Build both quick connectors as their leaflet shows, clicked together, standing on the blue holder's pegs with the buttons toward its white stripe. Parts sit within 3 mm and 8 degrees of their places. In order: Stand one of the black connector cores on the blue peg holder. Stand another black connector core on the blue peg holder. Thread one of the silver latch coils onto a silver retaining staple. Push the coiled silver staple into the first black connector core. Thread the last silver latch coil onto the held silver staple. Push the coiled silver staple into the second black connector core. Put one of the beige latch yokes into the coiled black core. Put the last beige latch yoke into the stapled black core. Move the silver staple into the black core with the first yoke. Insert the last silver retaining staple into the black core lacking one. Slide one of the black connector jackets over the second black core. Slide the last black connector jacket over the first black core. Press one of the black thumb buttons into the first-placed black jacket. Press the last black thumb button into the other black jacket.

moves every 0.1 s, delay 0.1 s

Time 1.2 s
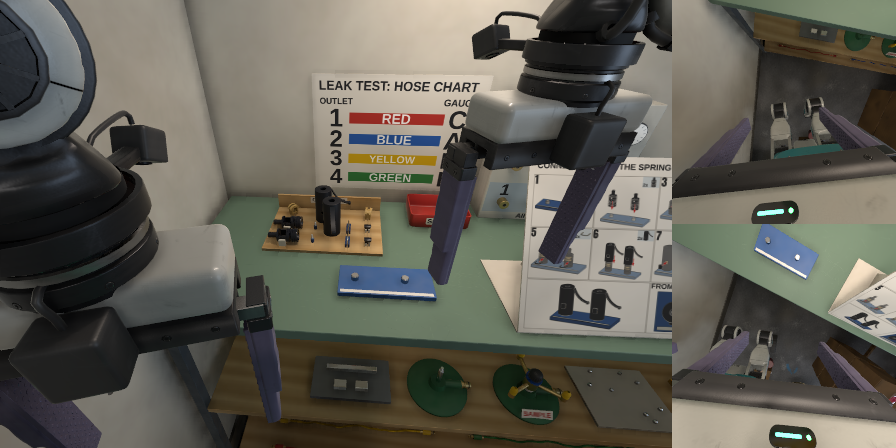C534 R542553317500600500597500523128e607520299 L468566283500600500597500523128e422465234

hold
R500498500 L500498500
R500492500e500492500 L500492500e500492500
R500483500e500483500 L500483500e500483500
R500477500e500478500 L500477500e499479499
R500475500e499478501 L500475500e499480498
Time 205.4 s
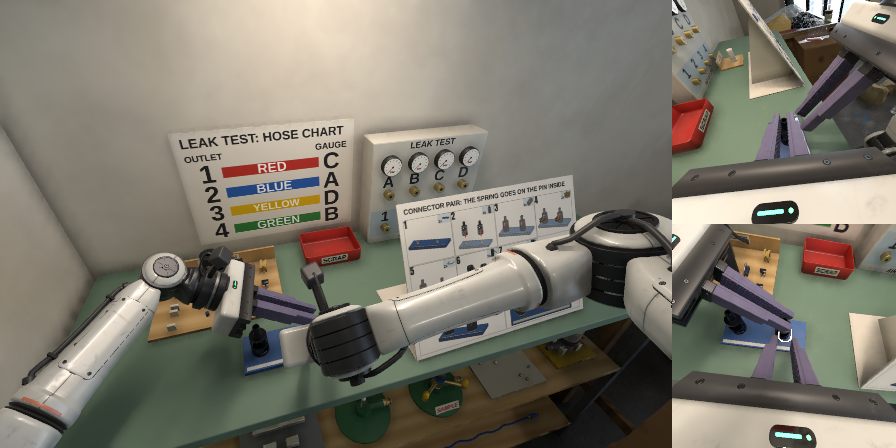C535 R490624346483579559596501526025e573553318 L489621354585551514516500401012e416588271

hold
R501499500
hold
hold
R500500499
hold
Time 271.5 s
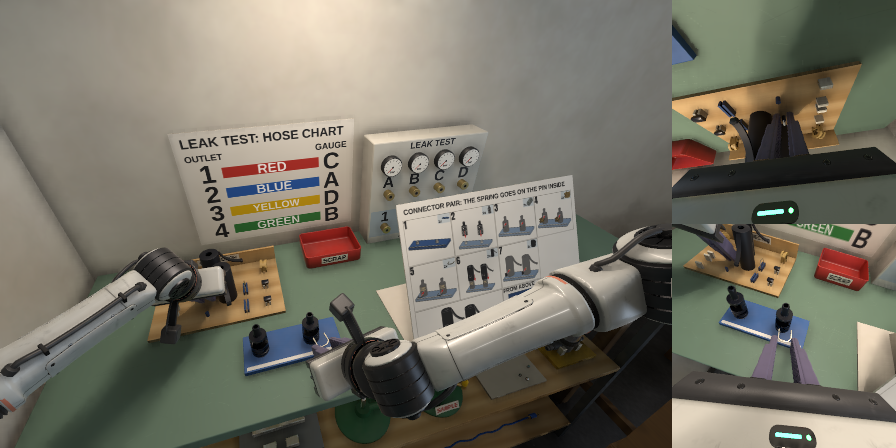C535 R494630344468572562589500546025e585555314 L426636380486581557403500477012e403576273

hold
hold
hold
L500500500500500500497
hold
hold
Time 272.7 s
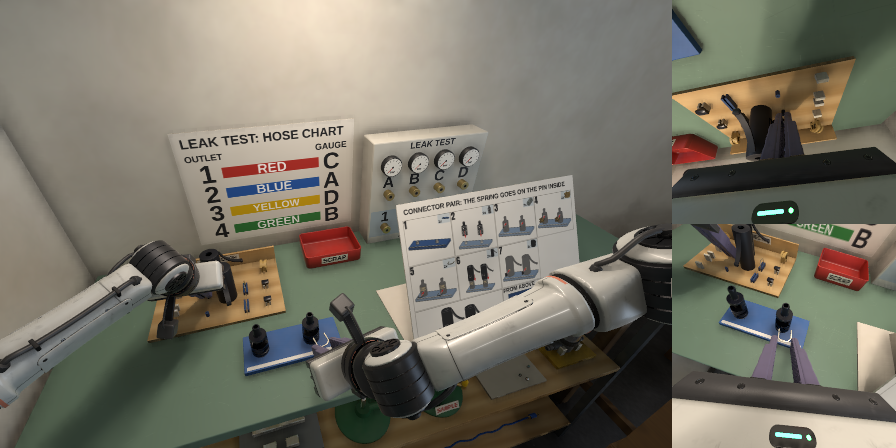C535 R494630344468572562589500546025e585555314 L426631379486581557403500477004e402574273

L502489493
L502489493
L502489494
L501490494
L502490493
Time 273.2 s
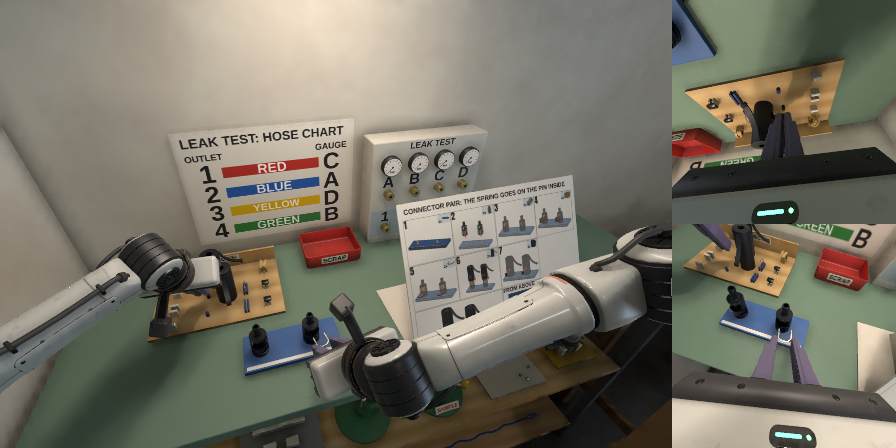C535 R494630344468572562589500546025e585555314 L427625375486581557403500477004e398573271

L505489493501501502500
L509488494503502504500
L514487494505503507500
L519485493507505509500
L524482492509506511500
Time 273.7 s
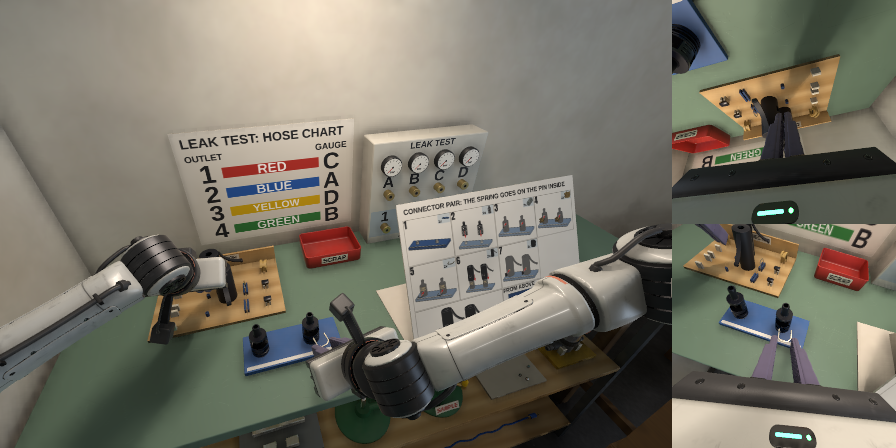C535 R494630344468572562589500546025e585555314 L432618372482576563402493481004e397573271

L525481492510507512500
L526480493510507513500
R500499500499500501500 L525481494510508513500
R503491501496501503500 L524482496510508512500
R505482502493502505500 L523483496510508512500
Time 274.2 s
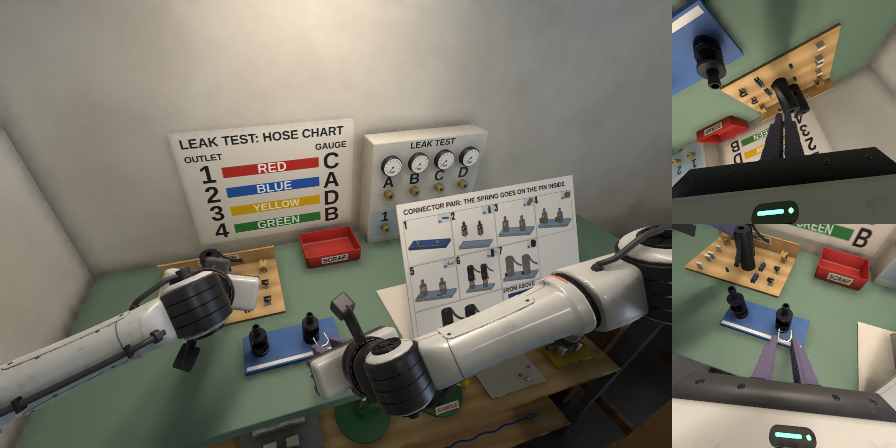C535 R494630344467572561589502546025e585555314 L446608368477557579404473491004e399573272

R506473502490502508500 L523483497510509512500
R507467503488502510500 L522483497511509511500
R507463503487503511500 L521484498511509511500
R507462503487503511500 L520485499510509511500
R508460504488503512500 L519485499510509511500
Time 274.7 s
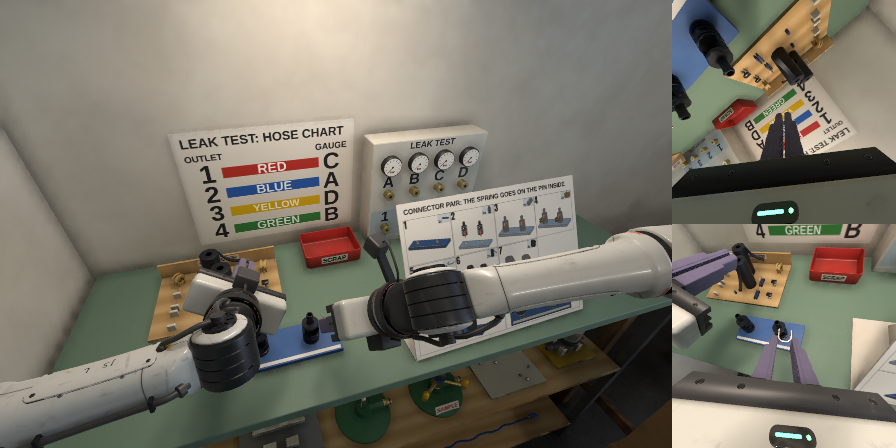C535 R498610345455577546588529538025e601543307 L459598366482533593413451500004e402572274

R508459505489503513500 L519485499511510511500
R507458506490504514500 L520486499511510512500
R507458506491504514500 L519487499510509512500
R506462507493504515500e518492482 L519487499510509511500
R504466507495505516500 L519487499511510511500
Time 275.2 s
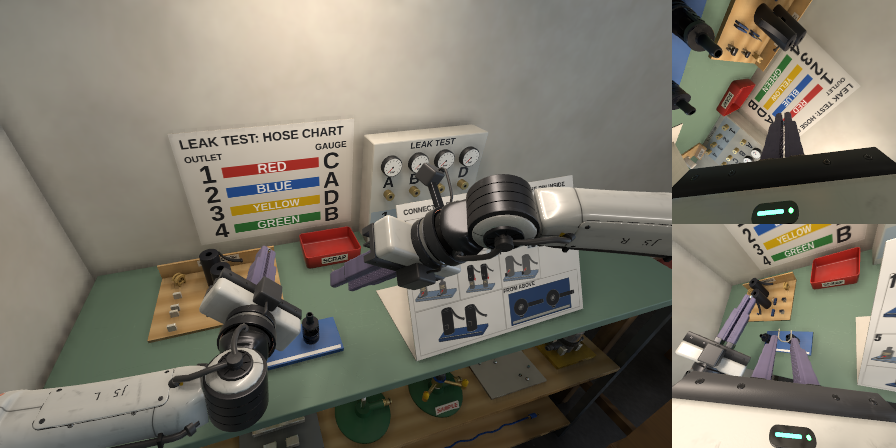C535 R502590348440571537580554526025e612537299 L469590365493513599424435503004e403571275

R502473506496505516500 L518488498511509511500
R501480504497504517500 L518487498510509511500
R500486503497504517500 L520487497510509512500
R499490501496503517500 L519487496511508512500
R498492500495502516500 L519488495511508511500
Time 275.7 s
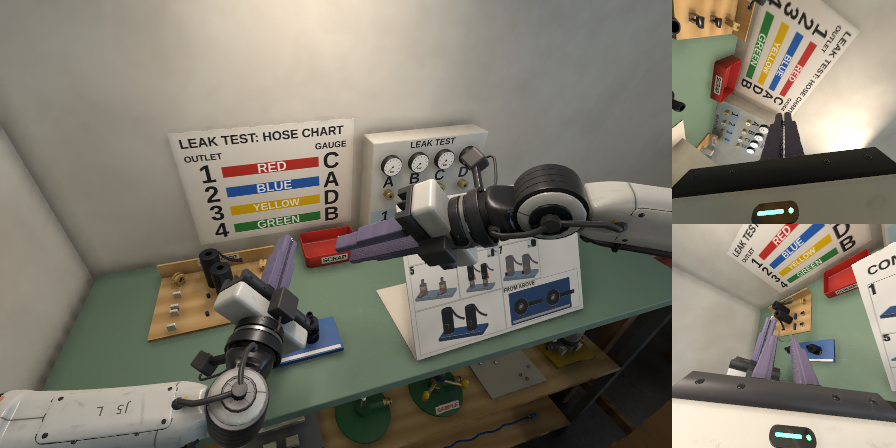C535 R503577350422550538558580514025e621540289 L480582364511491599443418499004e403568277

R498494500495502514500 L518488495510507511500
R493500499497502510500 L515490495508505509500
R487506498499502506500 L512493496506504506500
R481510498500502502500 L506496498503502503500
R479511499501502500500
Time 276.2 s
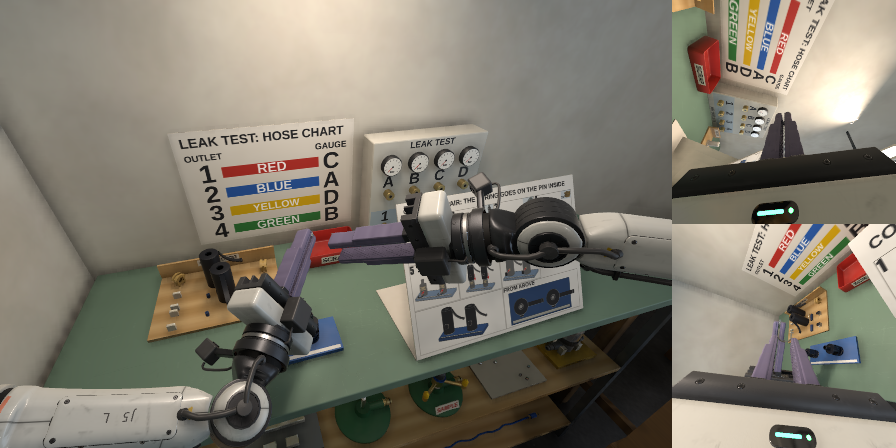C535 R497578350416539539545589508025e620543290 L487578362522480596455411492004e404566279

R484507503 L500500500
R492503507e494500508
R497501506e496496505
hold
hold
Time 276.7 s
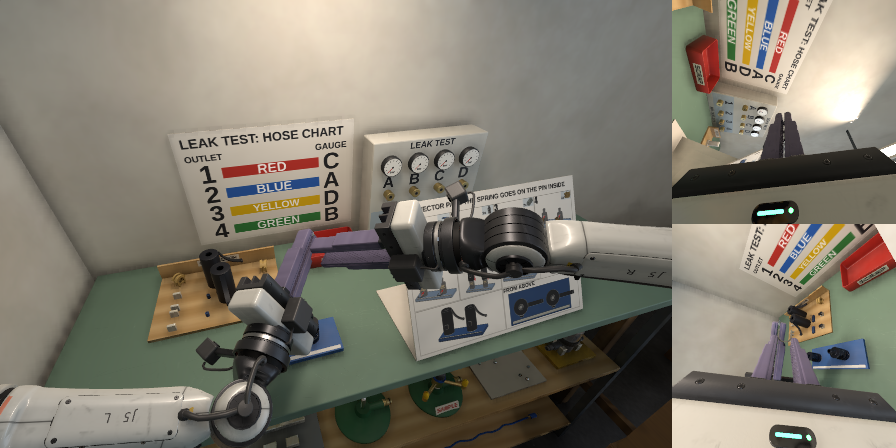C535 R492580352417539540545589508025e616544294 L487578362522480596455411492004e404567278

hold
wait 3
R500500501501501500500
R499501503502501500500
R499501504503500499500
R499501504503500499500
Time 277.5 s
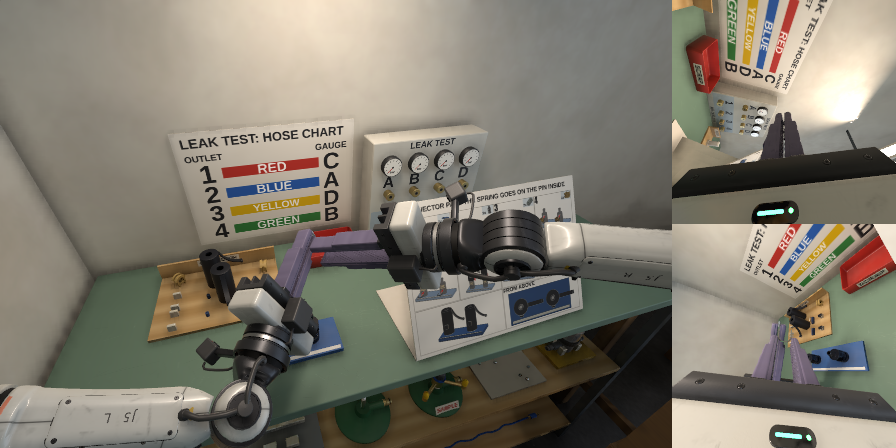C535 R492580353417538541546588510025e616545295 L487578362522480596454411492004e404567279

hold
hold
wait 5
R499500500
hold
hold
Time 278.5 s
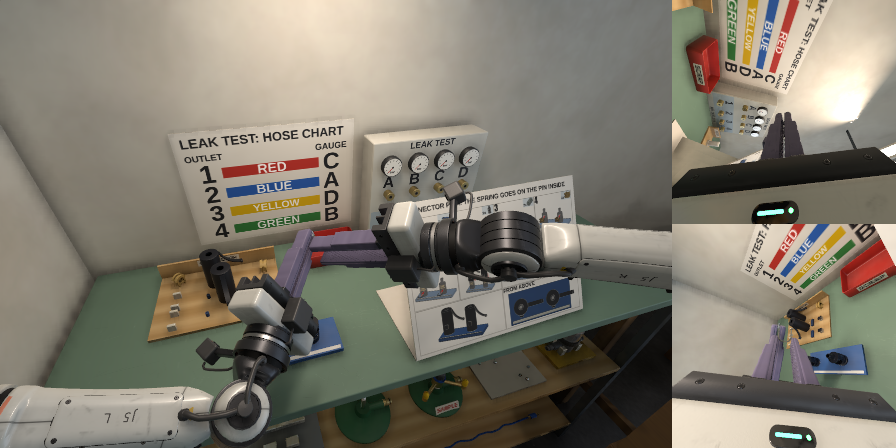C535 R492580354417538542546588511025e616545295 L487578362522480596455411492004e404567278

hold
hold
hold
hold
hold
hold
R499499501
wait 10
R500500501
hold
R500500502
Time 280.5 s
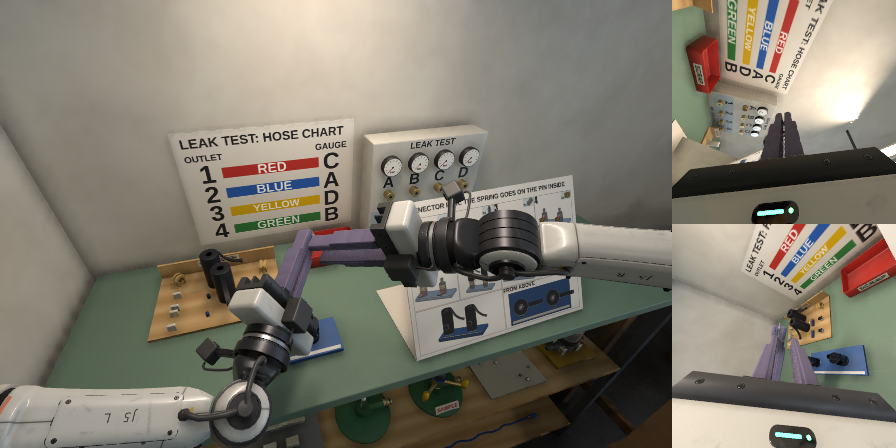C535 R492580354417538542546588511025e615545295 L488578362522480596454411492004e404567278

hold
R500500501
hold
hold
hold
hold
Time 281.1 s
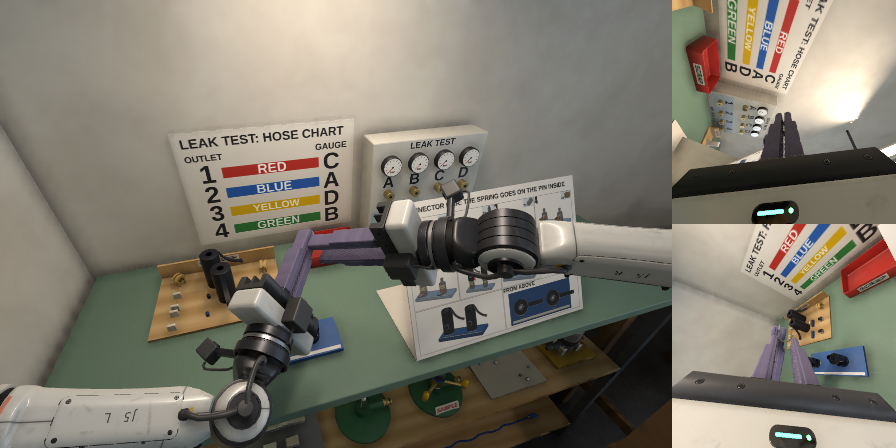C535 R491580354417538542546588511025e615545296 L488578362522480596455411492004e404567279

L500500499500500500509
hold
hold
hold
hold
hold
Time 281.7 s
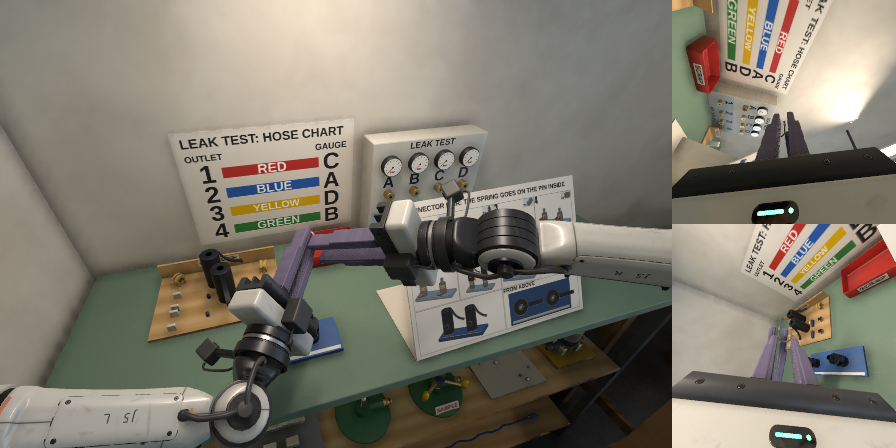C535 R492580355417538542546588511025e615545296 L487578361522480596455411492013e404567278

hold
hold
L500500500500500500497
L500500500500500500496
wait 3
L500500501500500500497
hold
L500500500500500500507
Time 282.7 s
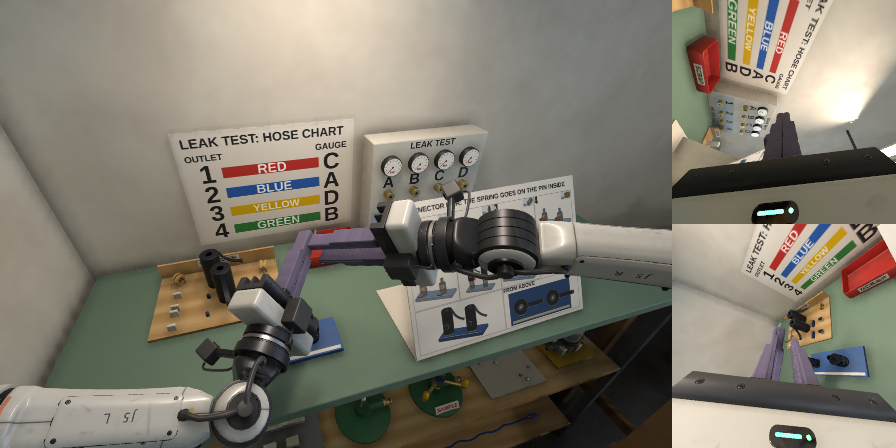C535 R492580355417538542546588511025e615545296 L487578362522480596455411492000e404567278

hold
hold
hold
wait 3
R500500499
hold
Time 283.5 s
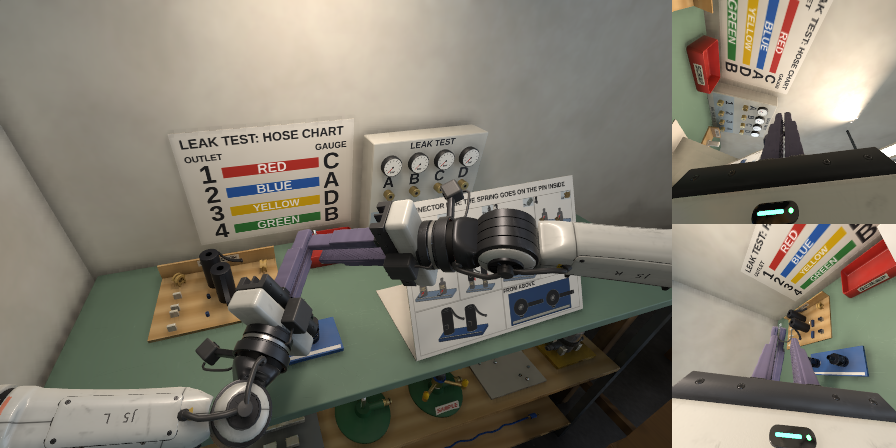C535 R491580354417538542546588511025e615545296 L487578362522480596455411492004e404567278

hold
hold
hold
hold
hold
hold
R500500500500500500490 L500500500500500500509
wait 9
L494503498499499498511
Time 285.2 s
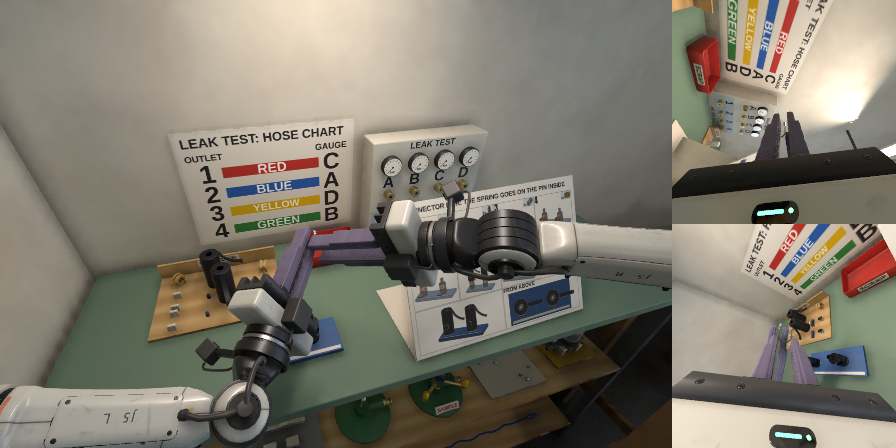C535 R492580354417538542546588511024e615545296 L487578362522480596455411492013e404567278

L487507497497498496500
L484508499495496492500
L484508503493493489500
L483508507491492487500
L480508510491492487500
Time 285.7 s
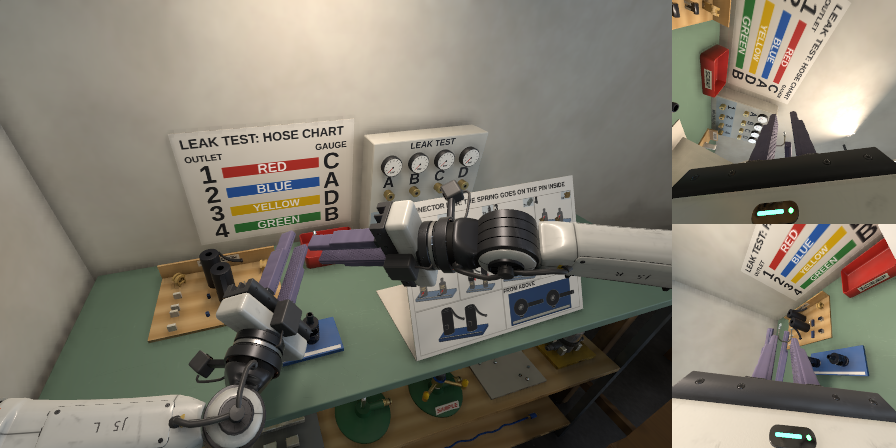C535 R492580354417538542546588511024e615545296 L480582362512487598443418496024e403570276

L477509513491492486500e499501499
L476510515491492486500
L476509517491492486500
L476510517491492486500
L476510516491492485500
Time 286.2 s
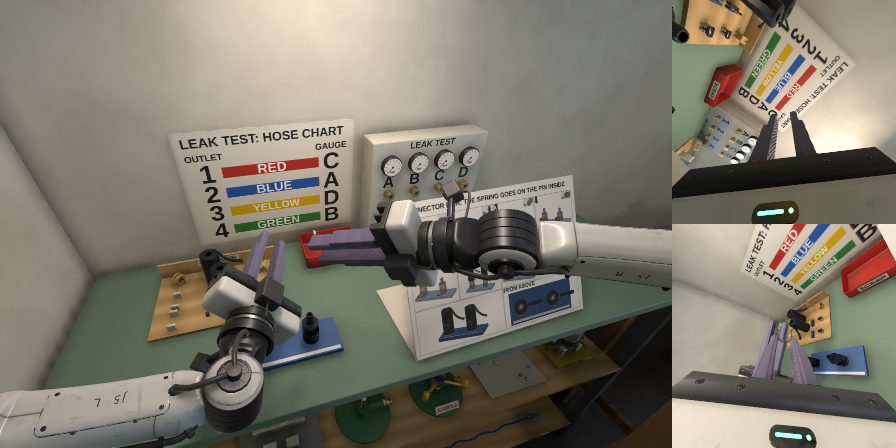C535 R492580354417538542546588511024e615545296 L468587370495503600424436499024e402571275

L476510516492492485500
L477510515492492486500
L478510514492492486500
L479510512492492486500
L481510509492492486500
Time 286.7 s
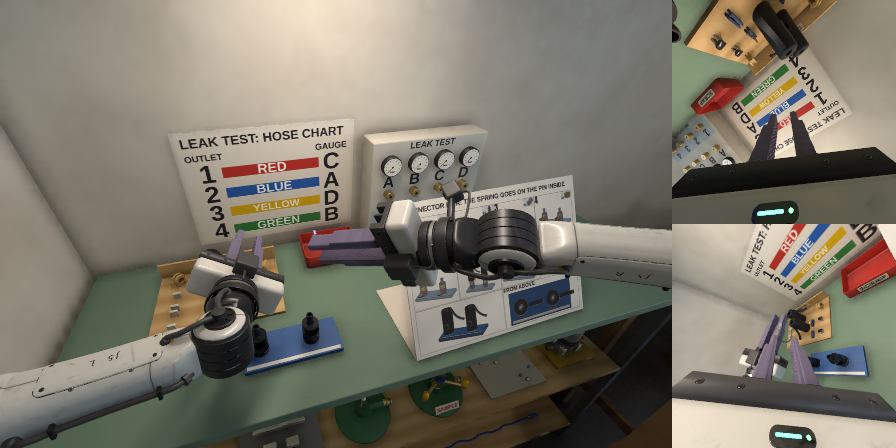C535 R492580354417538542546588511024e615545296 L455592378484522596409459494024e402571275

L483509507492491485500
L484509505492491485500
L486509503492492486500
R500501500500500499500 L488509500492492486500
R499506500501500495500 L492508498492492485500
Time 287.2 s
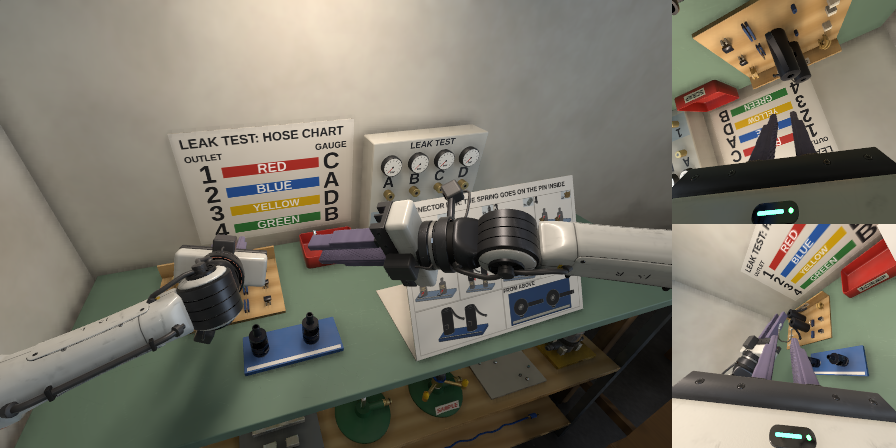C535 R492580354418538542546588511024e615545296 L446598381478542588403484483024e402571275

R497511499503500491500 L494507497493491485500
R494515497504501486500 L496506496493491486500
R492518494504501483500 L497506495492492486500
R489519491504501482500 L497505495492492485500
R487519488504501482500 L498505494493491485500
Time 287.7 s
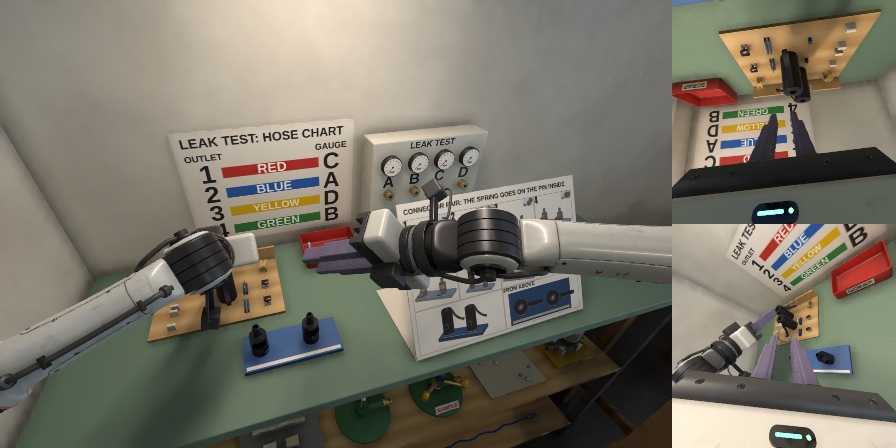C535 R489588352428553545565574516024e607545303 L443601379479560577406508468024e404572276

R486520486504502481500e465494525 L499505493493491486500
R485521484505502481500e461495525 L500505492493492486500
R484524483506501482500e455499523 L500504492493492485500
R484528482506501482500e450500522 L501505491493491485500
R484531482506501482500 L502506490492491485500
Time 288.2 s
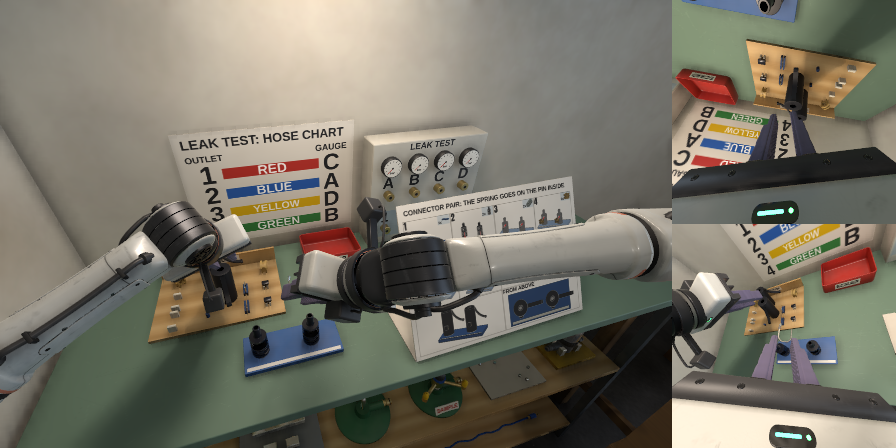C534 R484598339449569552585549519024e593544308 L445603370486574566416526453024e407571270

R485532483507501483500 L502504490492492486500
R485535483508501483500 L503501490493492486500
R487540483509501484500 L504504488493491485500
R488540486509501485500 L504504488492491485500
R490538489508500487500 L504503489492492485500
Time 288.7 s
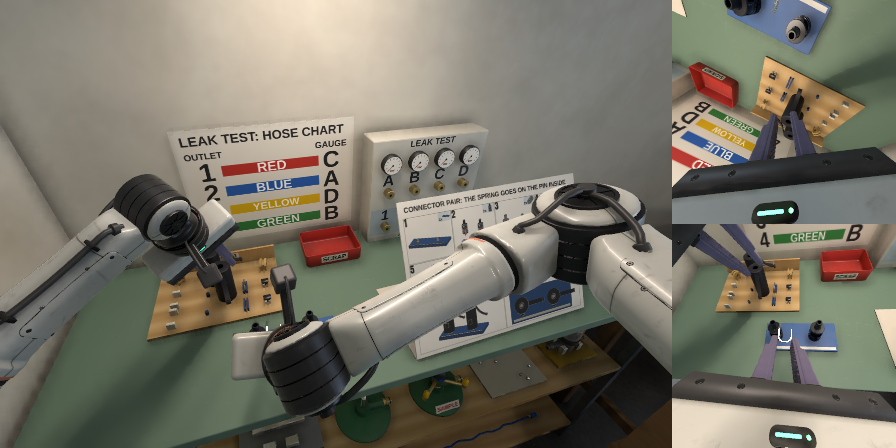C534 R475614330473573563596516522024e560545315 L446602364498585553435539435024e408571270

R492528499505500492500 L505503488493492485500
R495517508502500497500 L505503488493492486500
R498508507500499499500 L506502488492492486500
R499503502 L507503487492492485500
L507502487492493485500
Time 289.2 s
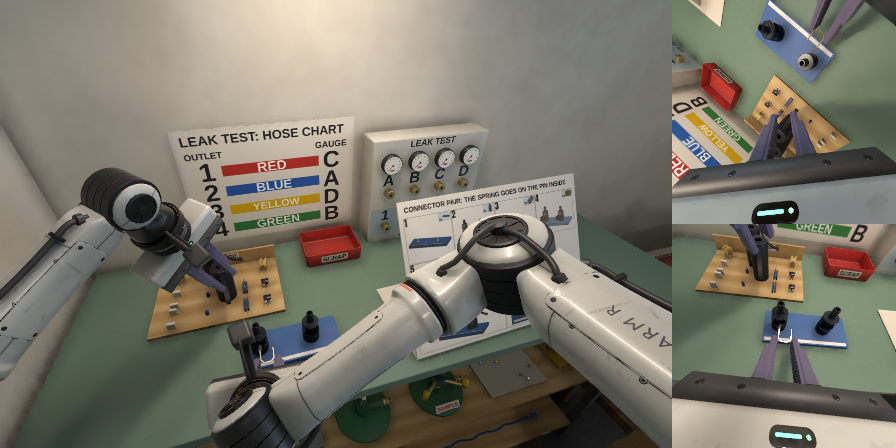C534 R471627330483570569597501523024e546552312 L450604357518590540461544419024e407574268

L507501487492493485500
L508501487492492485500
L508501488493492485500
L507501488493493485500
L507501488492493485500
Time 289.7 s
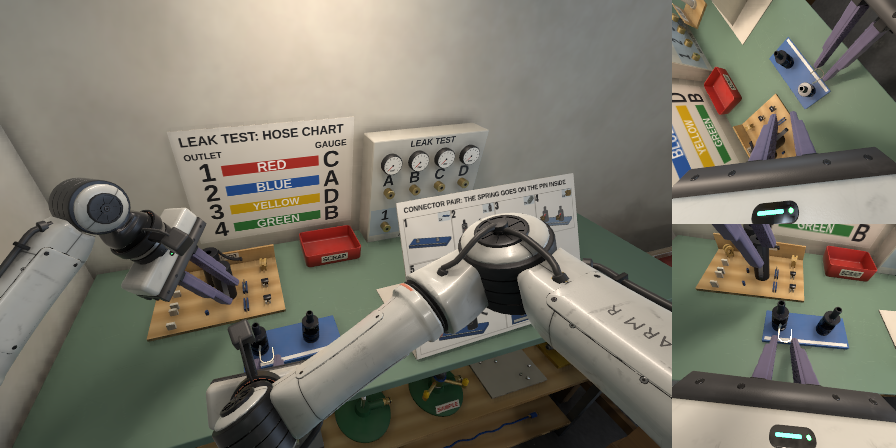C534 R471627330483571569597501523024e546552312 L454604350538587532486539409024e407580264

L508500489492494484500
L508500490492494484500
L507500491492493485500
L507499491492494485500
L507499492493494484500
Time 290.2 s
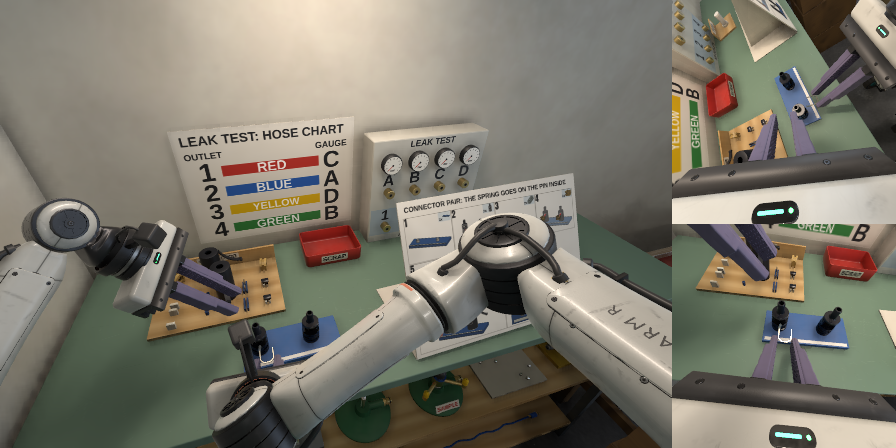C534 R471627330483571569597501523024e546552312 L457604344557578526507527404024e407584260

L507499493493494484500
L506499495493495485500
L505498496493495485500
L504498497494495486500
L504500498495496488500
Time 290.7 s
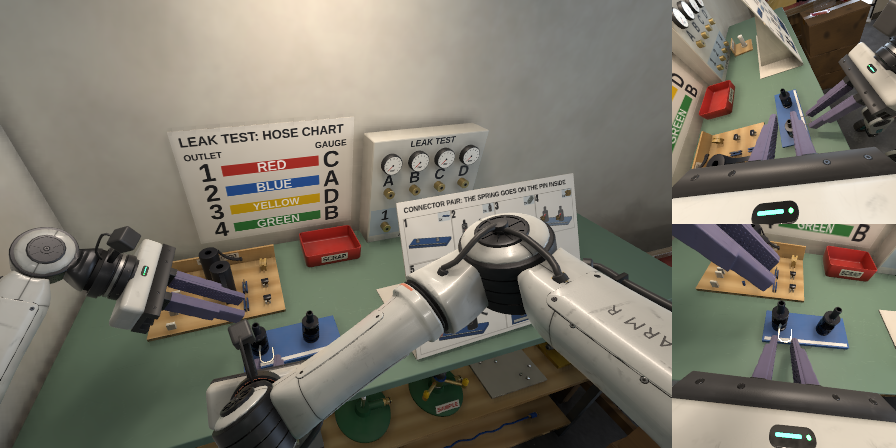C534 R471627330483571569597501523024e546552312 L461603341577559524524508403024e409591254

L507506500496498492500
L510512502497499495500
L512515503
L511516503
L507510502
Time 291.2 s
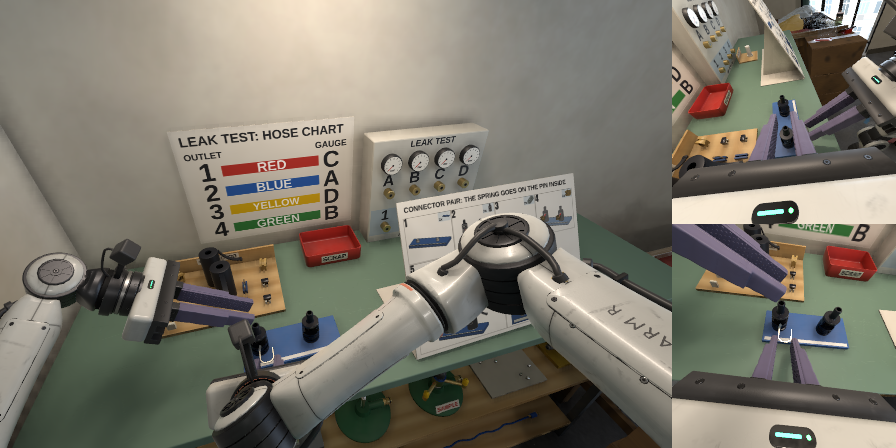C534 R471627330483571569597501523024e546552312 L466608341582552523527500404024e413594254

hold
hold
hold
hold
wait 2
R499500504500499500504 L500506501
